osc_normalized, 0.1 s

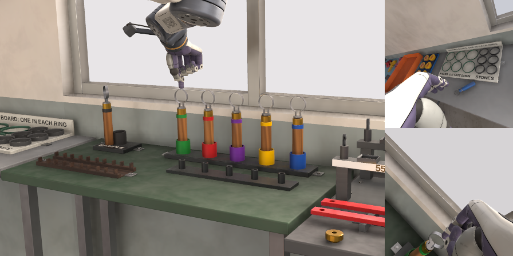R 556 -592 995, 18 -10 -98, 85 -49 21, 0, tips 21 44 80, 17 48 124, 6 44 74, -10 40 66, -22 38 60. L 609 -4 1146, 0 0 -100, -100 0 0, 96, tips 15 12 123, 21 -106 124, 4 -106 125, -13 -107 122, -28 -104 102. Base. Camera -955 -277 1220, 95 -21 -22, -23 -97 -3

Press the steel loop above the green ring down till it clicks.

[-0.045, -0.045, 0.039, 0.002, -0.002, 0.051, 1.00, 0.000, 0.000, 0.000, 0.000, 0.000, 0.000, 0.000, 0.000, 0.000, 0.000, 0.000, 0.000, 0.000, 0.000, 0.000, 0.000, 0.000, 0.000, 0.000, 0.000, 0.000, -1.00, 0.000, 0.000, 0.000, 0.000, 0.000, 0.000, 0.000, 0.000, 0.000, 0.000, 0.000, 0.000, 0.000, 0.000, 0.000, 0.000, 0.000, 0.000]
